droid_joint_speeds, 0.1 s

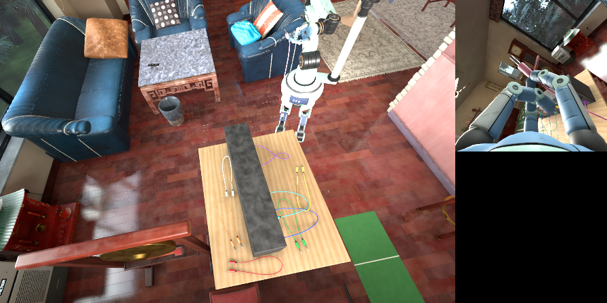R joints -21 -41 131 -98 69 -83, 309 -137 637, 68 -73 6, 3 -5 -100, 13, tips 0 28 99, 6 4 146, -7 4 146. Torso joints 304. Base. Camera 1365 -66 1254, -46 -24 -86, -31 95 -9

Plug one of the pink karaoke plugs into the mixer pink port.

[0.03, 0.00, 0.00, 0.00, -0.03, 0.00, 0.87, 0.000, 0.000, 0.000, 0.000, 0.000, 0.000, 0.000, 0.000, 0.000, 0.000, -0.012, 0.105, -0.08]
